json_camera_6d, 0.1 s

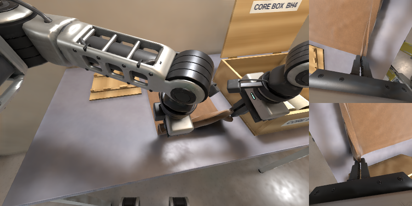R 249 27 397, -4 44 90, -17 -89 42, 5. L 38 57 372, -6 45 89, 17 89 -43, 6. Base. Head 0 49. Camera 399, 0 -66 -75
{"right": {"position": [0.249, 0.027, 0.397], "rotation": [-0.984, 0.135, -0.113, -0.170, -0.889, 0.424], "gripper": 0.005}, "left": {"position": [0.038, 0.057, 0.372], "rotation": [0.984, -0.126, 0.124, 0.167, 0.886, -0.432], "gripper": 0.006}, "base": [0.000, 0.000, 0.000], "head": [-0.002, 0.850]}

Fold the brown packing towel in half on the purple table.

{"right": {"position": [0.253, 0.051, 0.399], "rotation": [-0.984, 0.135, -0.113, -0.174, -0.854, 0.490], "gripper": 0.004}, "left": {"position": [0.041, 0.081, 0.374], "rotation": [0.984, -0.129, 0.119, 0.172, 0.850, -0.498], "gripper": 0.007}, "base": [0.000, 0.000, 0.000], "head": [-0.002, 0.850]}
